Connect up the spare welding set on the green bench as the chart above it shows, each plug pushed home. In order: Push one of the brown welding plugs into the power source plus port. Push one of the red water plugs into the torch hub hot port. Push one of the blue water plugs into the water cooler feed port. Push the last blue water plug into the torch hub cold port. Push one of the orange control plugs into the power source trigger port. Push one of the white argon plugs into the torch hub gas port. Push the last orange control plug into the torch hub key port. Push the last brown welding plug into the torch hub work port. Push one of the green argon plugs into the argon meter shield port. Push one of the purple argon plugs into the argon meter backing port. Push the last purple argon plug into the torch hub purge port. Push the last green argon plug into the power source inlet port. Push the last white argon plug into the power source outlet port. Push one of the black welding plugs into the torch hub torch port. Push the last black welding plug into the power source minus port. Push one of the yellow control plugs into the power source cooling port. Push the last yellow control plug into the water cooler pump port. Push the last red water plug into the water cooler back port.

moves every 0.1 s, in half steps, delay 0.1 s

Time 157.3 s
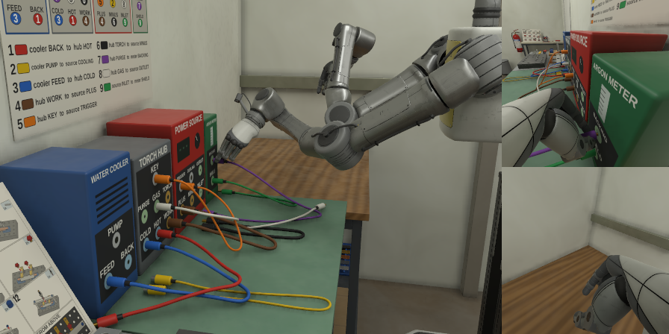C516 R566555710459590488479503598018t515527634i516575636m507547580r489543571e574572639 L475596611445582514522497598000t517462634i517438635m507453572r489455564e557573560

L492500499t504463481m500500497r500499497
L501500496t505462480i508538478m500499497
L505500495t505462480r500499498
Lt505462480m500499498
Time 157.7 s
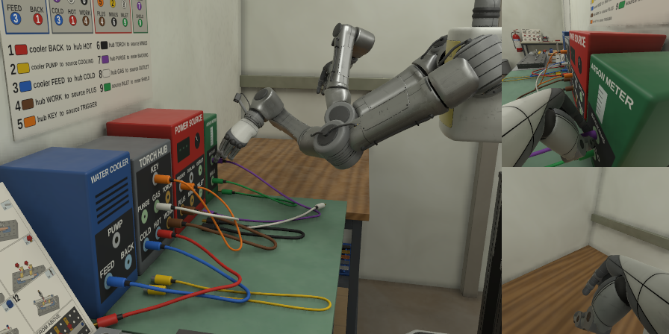C516 R565556711459591488479503598018t515527634i516575636m507547580r489543571e574572639 L475596611445582515522497598000t517461633i517438635m507452569r489454561e558573559

Lt505462481
Lt505462481
Lt505462481
Lt502476490i504525489
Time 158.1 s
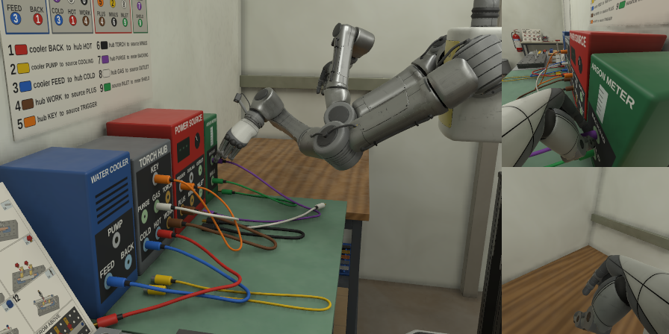C516 R566555711459591488479503598018t515527634i516575636m507547580r489543571e574571639 L475596611445582515522497598001t517462634i517438635m507452568r489454560e558573559

Lt500496499i500504499
Lt500501500i499500500
Li499500500
Lt500500499i500500499
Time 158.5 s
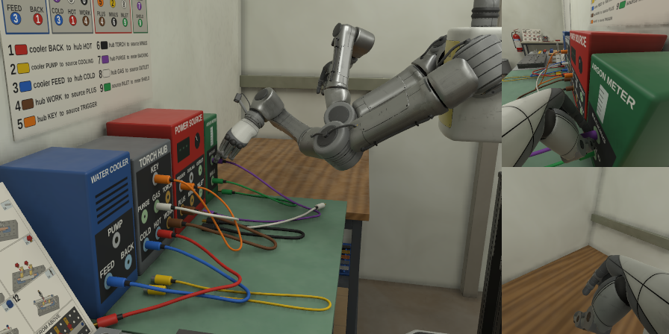C516 R566555710459591488479503598018t515527634i516575636m507547580r489543571e574571639 L475596611445582515522497598004t516464634i517436636m507452567r489454560e558573559

Lt500500499i500499499
Lt499503499i499496499
Lt499507500i499492500m500500502r500502505
Lt499507501m500501507r500503507
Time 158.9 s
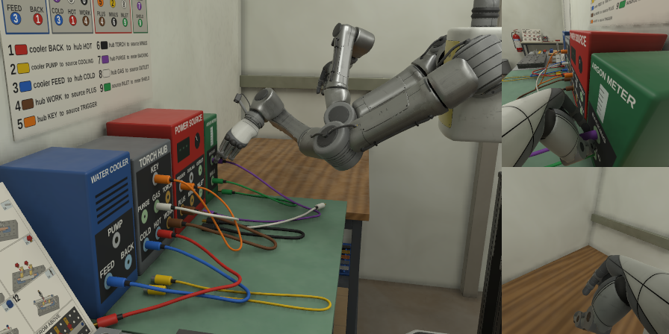C516 R566555710459591488479503598018t515527634i516575636m507547580r489543571e574571639 L475596611445582515522497598012t515469633i517430635m507452569r489455562e558573559

Lt499504501i499496500m500501505r500502508
L509488495t501497501i500503500m499501510r500501507
L530464484500502500500t501492499i501506499
L545450465500504502500t500498500i500499500
